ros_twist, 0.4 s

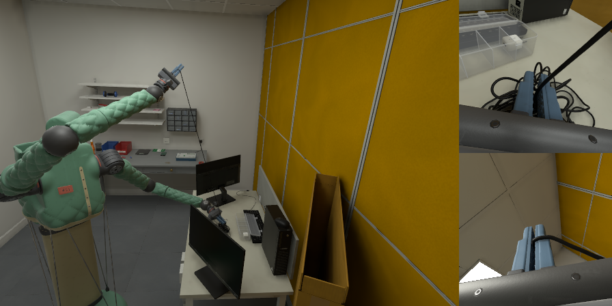R 450 515 1216, 13 74 66, 51 53 -68, 3. L 493 873 84, 94 3 -34, 3 -100 0, 8. Camera 1577 -397 1236, -60 73 -33, 76 65 4

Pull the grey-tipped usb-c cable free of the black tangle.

right_twist: {linear: {x: 0.000, y: -0.005, z: 0.015}, angular: {x: -0.03, y: 0.00, z: -0.02}}
right_gripper: {position: 0.000}
left_twist: {linear: {x: 0.000, y: 0.000, z: 0.000}, angular: {x: 0.00, y: 0.00, z: 0.00}}
left_gripper: {position: 0.009}
